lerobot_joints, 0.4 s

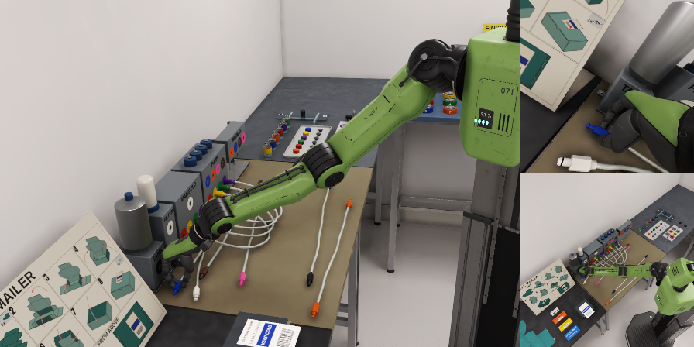R joints 31 31 43 -47 50, 576 -547 875, 9 -1 -100, 52 -86 5, 8, tips 14 35 124, 24 58 125, 7 56 125, -10 40 61. Torso joints 829. Base. Camera 1185 464 1720, -60 -67 -43, -72 69 -6
{"j1.pos": 31.0, "j2.pos": 31.4, "j3.pos": 43.4, "j4.pos": -47.2, "j5.pos": 50.3, "grip.pos": 8, "thumb_x.pos": 14.0, "thumb_y.pos": 34.5, "thumb_z.pos": 124.1, "index_x.pos": 24.5, "index_y.pos": 57.8, "index_z.pos": 125.3, "middle_x.pos": 6.7, "middle_y.pos": 56.3, "middle_z.pos": 125.0, "ring_x.pos": -9.9, "ring_y.pos": 40.5, "ring_z.pos": 60.6, "t1.pos": 828.5, "forward.pos": 0.0, "left.pos": 0.0, "turn_left.pos": 0.0}

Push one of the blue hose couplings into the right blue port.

{"j1.pos": 29.2, "j2.pos": 31.8, "j3.pos": 48.0, "j4.pos": -50.2, "j5.pos": 51.3, "grip.pos": 0, "thumb_x.pos": 17.9, "thumb_y.pos": 59.8, "thumb_z.pos": 113.7, "index_x.pos": 21.6, "index_y.pos": 44.8, "index_z.pos": 120.2, "middle_x.pos": 5.6, "middle_y.pos": 45.2, "middle_z.pos": 119.1, "ring_x.pos": -9.9, "ring_y.pos": 41.6, "ring_z.pos": 57.6, "t1.pos": 828.4, "forward.pos": -0.1, "left.pos": 0.0, "turn_left.pos": 0.0}
